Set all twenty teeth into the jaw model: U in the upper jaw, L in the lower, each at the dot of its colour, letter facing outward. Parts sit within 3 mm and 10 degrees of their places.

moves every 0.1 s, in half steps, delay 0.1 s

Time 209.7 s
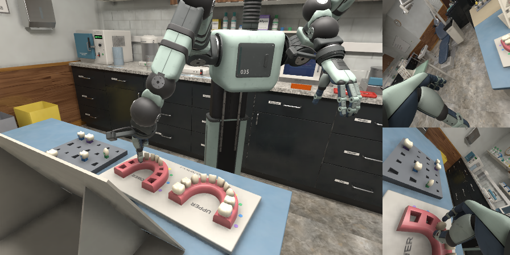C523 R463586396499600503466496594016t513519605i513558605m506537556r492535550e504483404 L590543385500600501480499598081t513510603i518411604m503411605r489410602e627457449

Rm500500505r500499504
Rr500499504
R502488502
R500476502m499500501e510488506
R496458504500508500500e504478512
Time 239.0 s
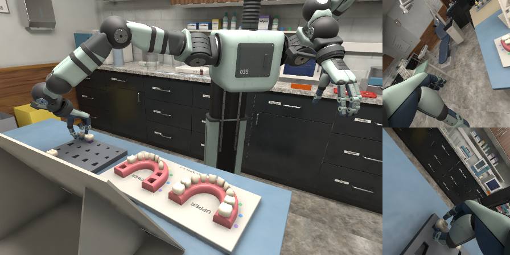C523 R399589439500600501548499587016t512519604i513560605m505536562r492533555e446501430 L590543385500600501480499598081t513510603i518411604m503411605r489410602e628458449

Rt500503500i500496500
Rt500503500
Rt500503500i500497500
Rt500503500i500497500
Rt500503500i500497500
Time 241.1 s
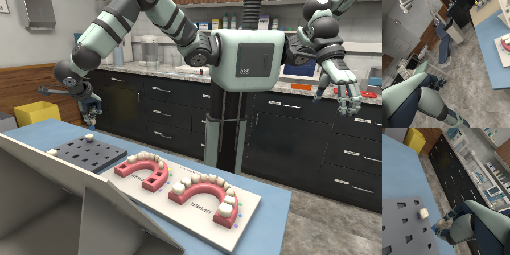C523 R419570424499600500502500600007t513526604i513554605m506536554r492535548e468476421 L590543385500600501480499598081t513510603i518411604m503411605r489410602e627457448

R566498455500462500500
R566498455500462500500
R566498455500462500500
R566498455500462500500
R566496453498462500500
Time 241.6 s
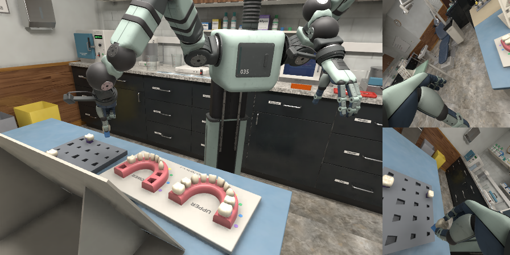C523 R436570411499600500467499594007t513526604i513554605m506537553r491535547e484471416 L590543385500600501480499598081t513510603i518411604m503411605r489410602e627457449

R566496455498462498500
R566498455500462498500
R566498455500462500500
R568498453500462500500
R566498453500462500500
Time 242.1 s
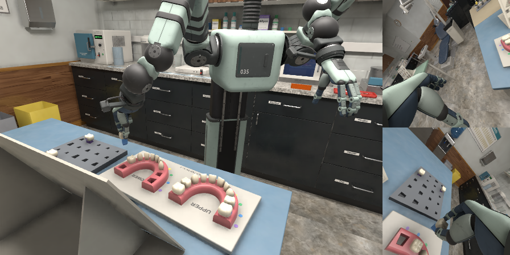C523 R455570396499600500433500574007t513526604i513554605m506537553r491535547e503468414 L590543385500600501480499598081t513510603i518411604m503411605r489410602e627457449

R566498455500462500500
R566498455498462500500
R568500453498462500500
R571504449500462500500
R564514455500468500500
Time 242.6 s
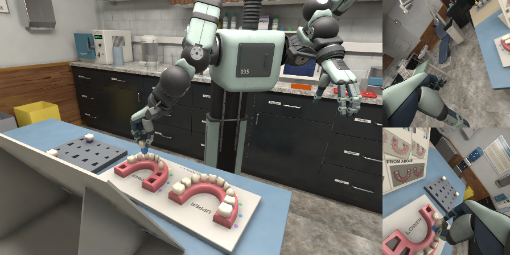C523 R473570383499600499411499546007t513526604i513554605m506537553r491535547e518469414 L590543385500600501480499598081t513510603i518411604m503411605r489410602e627457449

R548530468500476500500
R526536484500486500500
R510532494498494500500
R502522500498498498500
R498514504
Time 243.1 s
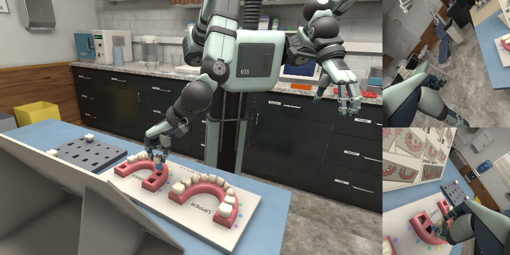C523 R480578378499600499406499535007t513526604i513554605m506537553r491535547e523474411 L590543385500600501480499598081t513510603i518411604m503411605r489410602e627457449

R498508504
hold
hold
hold
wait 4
R502502502502498502500
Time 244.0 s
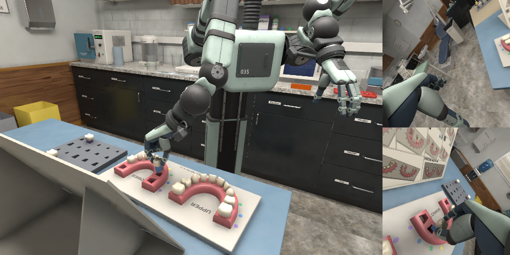C523 R480579378499600499406500535007t513526604i513554605m506537553r491535547e522476410 L590543385500600501480499598081t513510603i518411604m503411605r489410602e627457449

R502504500504496502500
R502508500
R502512502
R500518504
R500520504
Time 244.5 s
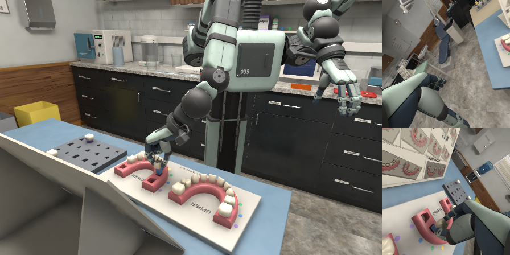C523 R480582378499600501406498533007t513526604i513554605m506537553r491535547e523478409 L590543385500600501480499598081t513510603i518411604m503411605r489410602e627457449

R500520502
R500516502
R500510502
R502504502
hold
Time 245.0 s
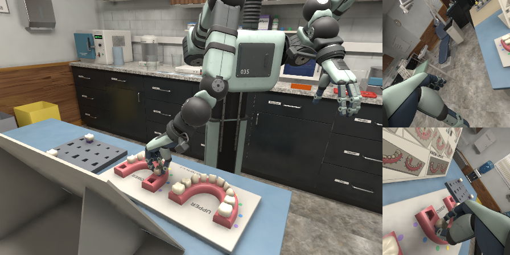C523 R480586378499600501406498533007t513526604i513554605m506537553r491535547e522481407 L590543385500600501480499598081t513510603i518411604m503411605r489410602e627457449

hold
hold
Rt501506498i501494498
Rt499500500i500499500
Rt500499500i500501500
hold
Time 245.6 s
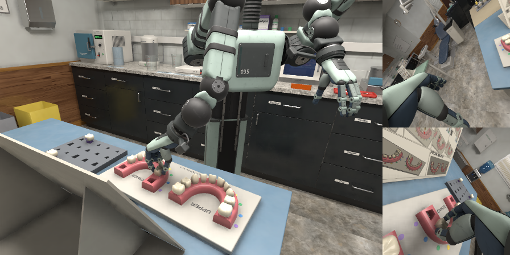C523 R480586378499600500406498533008t513525604i513555605m506537553r491535547e522481407 L590543385500600501480499598081t513510603i518411604m503411605r489410602e627457449

Rt500499500i500501500
Ri500501500
Rt500495500i500505500
Rt500492500i500507500m500499504r500499504
Rm500500505
Rt500495500i500504500m500500505r500499505
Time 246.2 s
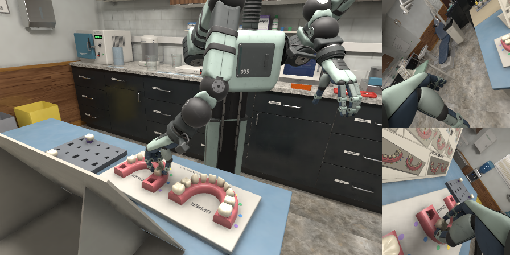C523 R480586378499600500406498533016t512520604i513560605m506537554r491535548e522481407 L590543385500600501480499598081t513510603i518411604m503411605r489410602e627457449

Rm500500505r500499504
Rm500500504r500500504
R500494502
R500484502
R498468504500498500500
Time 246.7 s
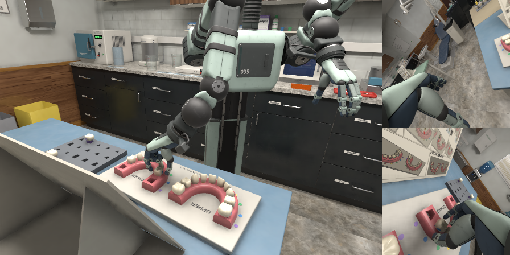C523 R480586378499600501406498533023t512515604i513564605m506537561r491534555e522481407 L590543385500600501480499598081t513510603i518411604m503411605r489410602e627457449

R492452504500494500500m500500501e510472520
R472450510500486500500
R446458519500476500500
R426472525500470500500
R418486525500466500500
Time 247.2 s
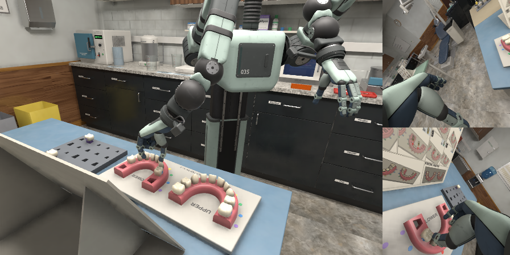C523 R472575380498600501402498520023t512515604i513564605m506537563r491534555e520471413 L591543385500600501480499598081t513510603i518411604m503411605r489410602e627457449

R418494525500464500500
R418496525500462500500
R420496525498462500500
R422498525498464500500
R420498525500464500500
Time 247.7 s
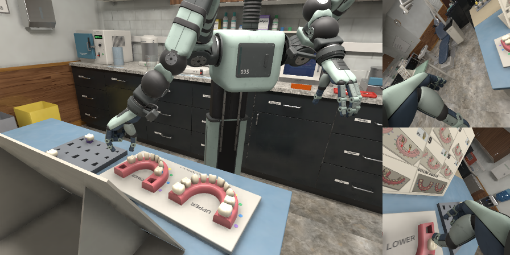C523 R450574386499600500401499486023t512515604i513564605m506537563r491534555e506468414 L590543385500600501480499598081t513510603i518411604m503411605r489410602e627457449

R420498527500464500500
R420498527498464500500
R420496525498462500500
R420496525500462500500
R422498525500462500500
